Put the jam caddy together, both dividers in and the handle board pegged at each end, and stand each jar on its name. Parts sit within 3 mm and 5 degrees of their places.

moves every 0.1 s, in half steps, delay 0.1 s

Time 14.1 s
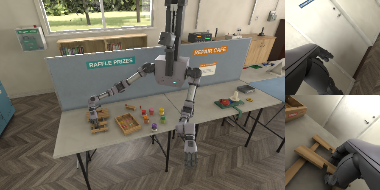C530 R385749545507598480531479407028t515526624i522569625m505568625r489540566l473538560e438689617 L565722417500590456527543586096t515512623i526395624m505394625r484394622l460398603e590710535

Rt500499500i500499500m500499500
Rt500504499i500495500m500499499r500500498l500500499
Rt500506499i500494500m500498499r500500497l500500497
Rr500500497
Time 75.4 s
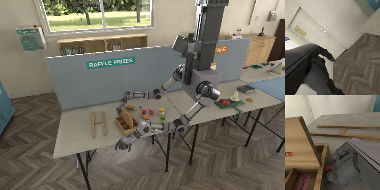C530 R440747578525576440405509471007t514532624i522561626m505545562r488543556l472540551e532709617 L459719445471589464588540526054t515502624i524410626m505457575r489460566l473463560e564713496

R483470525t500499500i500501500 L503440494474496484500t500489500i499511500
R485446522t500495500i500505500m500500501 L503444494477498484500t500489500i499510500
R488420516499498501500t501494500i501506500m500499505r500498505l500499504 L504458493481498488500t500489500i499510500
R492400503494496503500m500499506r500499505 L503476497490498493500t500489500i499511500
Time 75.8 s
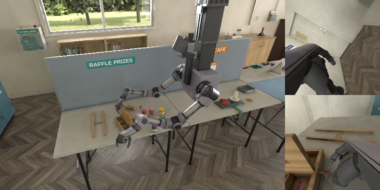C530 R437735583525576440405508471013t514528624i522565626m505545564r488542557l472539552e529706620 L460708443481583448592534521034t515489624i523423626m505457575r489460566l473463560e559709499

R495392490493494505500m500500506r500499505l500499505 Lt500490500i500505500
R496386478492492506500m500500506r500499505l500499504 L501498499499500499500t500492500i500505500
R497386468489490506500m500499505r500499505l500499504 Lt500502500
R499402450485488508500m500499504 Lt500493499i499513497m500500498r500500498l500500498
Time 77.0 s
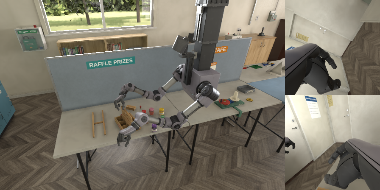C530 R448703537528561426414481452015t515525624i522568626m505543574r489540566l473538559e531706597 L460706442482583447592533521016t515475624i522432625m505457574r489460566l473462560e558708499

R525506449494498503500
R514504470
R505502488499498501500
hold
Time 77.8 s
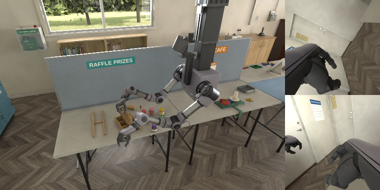C530 R452704530528560425415478451015t515525624i522568626m505543574r489540566l473538559e534708592 L460706442482583447592533521016t515475624i522432625m505457574r489460566l473462560e558708499

R500466500e500464500 L499466501e500464500
R500454500e500456500 L497454500e500456500
R500454500e499458499 L500454500e499458501
R500458500e499458499 L501458499e500460500
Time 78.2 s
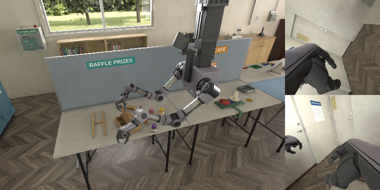C530 R452694530528560425415478451015t515525624i522568626m505543574r489540566l473538559e534699592 L460697443482583447592533521016t515475624i522432625m505457574r489460566l473462560e558699499

R500474500e501466501 L500474500e504468501
R500488500
hold
hold
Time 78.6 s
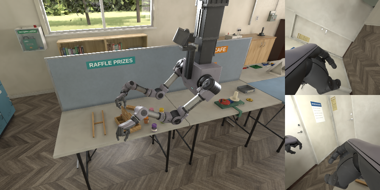C530 R452691530528560425415478451015t515525624i522568626m505543574r489540566l473538559e534695592 L460694443482583447592533521016t515475624i522432625m505457574r489460566l473462560e558695499

hold
hold
hold
B498501495
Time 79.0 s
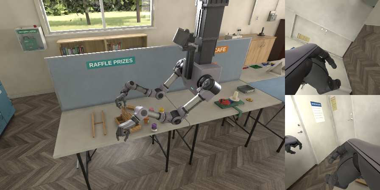C530 R451691530528560425415478451015t515525624i522568626m505543574r489540566l473538559e534695592 L460693443482583447592533521016t515475624i522432625m505457574r489460566l473462560e558695499

B496503487
B493505478
B491507471
B489509464
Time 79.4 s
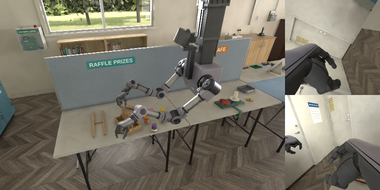C530 R453691538523560423413478456015t515525624i522568626m505543574r489540566l473538559e539695595 L456693451479583448593533515016t515475624i522432625m505457574r489460566l473462560e558695501

B487511456
B484512448
B482513443
B481515437
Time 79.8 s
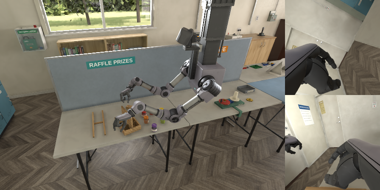C530 R459691559511560421407478470015t515525624i522568626m505543574r489540566l473538559e553695603 L449693472472583452594533501016t515475624i522432625m505457574r489460566l473462560e557695507

B480517433
B479518428
B477519423
B477520421
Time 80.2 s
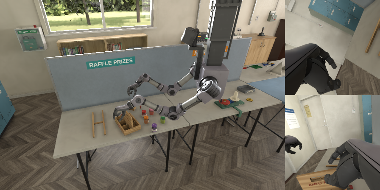C530 R473691587494560420403478491015t515525624i522568626m505543574r489540566l473538559e574695609 L444693504462583459592533481016t515475624i522432625m505457574r489460566l473462560e557695515

B476520419
B476521417
B476521418
B475521417
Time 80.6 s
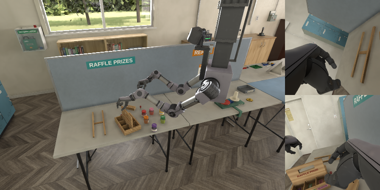C530 R496691614474560424404478515015t515525624i522568626m505543574r489540566l473538559e599695611 L448693541453583469585533458016t515475624i522432625m505457574r489460566l473462560e559695523

B476520419
B477519422
B478518426
B479518428
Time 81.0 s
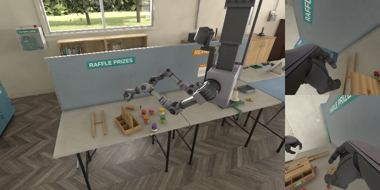C530 R524691635457560433410478538015t515525624i522568626m505543574r489540566l473538559e623695606 L460693575447583482572533439016t515475624i522432625m505457574r489460566l473462560e564695531

B480517433
B481516436
B483513444
B484512448
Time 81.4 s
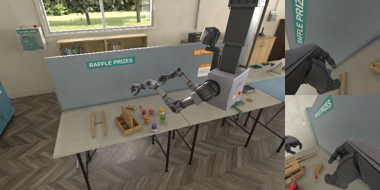C530 R550691645445560442419478555015t515525624i522568626m505543574r489540566l473538559e641695598 L475694600444583492559533426016t515475624i522432625m505457574r489460566l473462560e569695536

R500500500 B487511455
B489509462
B491507470
B493505478
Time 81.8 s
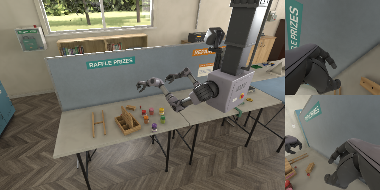C530 R566691650438560449426478564015t515525624i522568626m505543574r489540566l473538559e652695592 L486693613444583499550533420016t515475624i522432625m505457574r489460566l473462560e572695539

B496503487
B498501494
hold
hold
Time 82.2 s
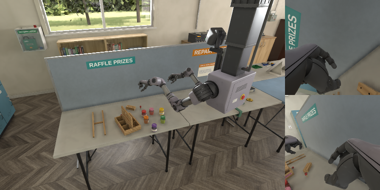C530 R570691650437560451428478566015t515525624i522568626m505543574r489540566l473538559e654695591 L489693616444583501548533419016t515475624i522432625m505457574r489460566l473462560e573695539

hold
L500520497495500506500
L500544497488502510500
L501568496481504515500
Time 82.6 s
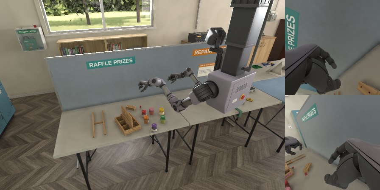C530 R570691650437560451428478566015t515525624i522568626m505543574r489540566l473538559e654695591 L489698615441580497546531417016t515475624i522432625m505457574r489460566l473462560e574697538

L500584494477504519500
L500590494477504522500
L500588494478504521500
L500572494482504516500
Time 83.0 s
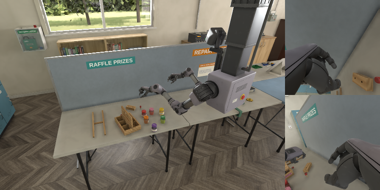C530 R570691650437560451428478566015t515525624i522568626m505543574r489540566l473538559e654695591 L488716613429569486539523411016t515475624i522432625m505457574r489460566l473462560e577701534

L498548496488502510500
L499524499493500505500
L500508500
hold
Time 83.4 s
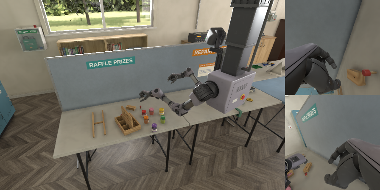C530 R570691650437560451428478566015t515525624i522568626m505543574r489540566l473538559e654695591 L488723613426564483538519409016t515475624i522432625m505457574r489460566l473462560e577702533

hold
L499516499
L499534499
L499554499
L500566500
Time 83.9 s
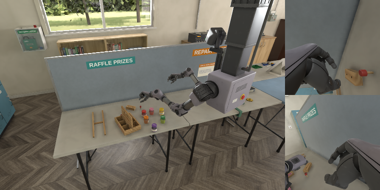C530 R570691650437560451428478566015t515525624i522568626m505543574r489540566l473538559e654695591 L488728613426564483538519409016t515475624i522432625m505457574r489460566l473462560e576702532

L500564500
L500558500500502500500
L500542500
L499530499
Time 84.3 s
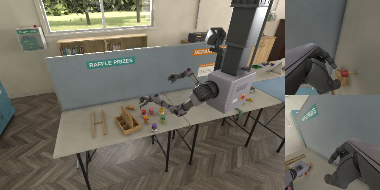C530 R570691650437560451428478566015t515525624i522568626m505543574r489540566l473538559e654695591 L488741613425564483537519409016t515475624i522432625m505457574r489460566l473462560e574702531

L499516501501500501500
hold
hold
L504512487
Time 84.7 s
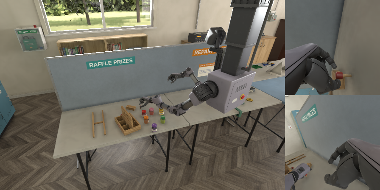C530 R569691651437560451428478566015t515525624i522568626m505543574r489540566l473538559e654695591 L487742614425564484537521409016t515475624i522432625m505457574r489460566l473462560e573701532

hold
hold
hold
hold
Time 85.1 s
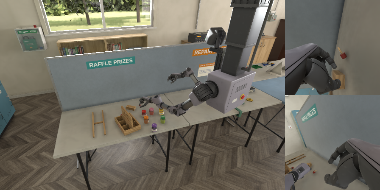C530 R569691651437560451428478566015t515525624i522568626m505543574r489540566l473538559e654695591 L487742614425564484537521410016t515475624i522432625m505457574r489460566l473462560e573701532

hold
hold
hold
hold
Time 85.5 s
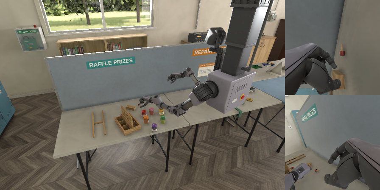C530 R569691651437560451428478566015t515525624i522568626m505543574r489540566l473538559e654695591 L487742614425564484537521410016t515475624i522432625m505457574r489460566l473462560e573701532

hold
hold
hold
hold
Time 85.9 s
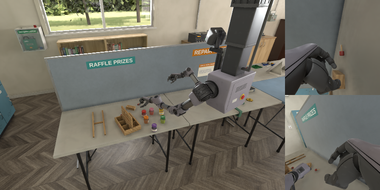C530 R569691651437560451428478566015t515525624i522568626m505543574r489540566l473538559e654695591 L487742614425564484537521410016t515475624i522432625m505457574r489460566l473462560e573701532

L504494490
L504474490
L501452499
L500448503
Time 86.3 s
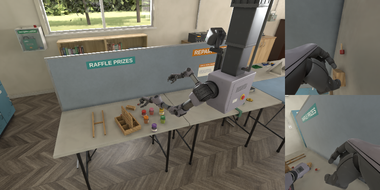C530 R570691650437560451428478566015t515525624i522568626m505543574r489540566l473538559e654695591 L488739612425564483537520409016t515475624i522432625m505457574r489460566l473462560e575702531

L499450501
L501460499
L501478499
L500494500
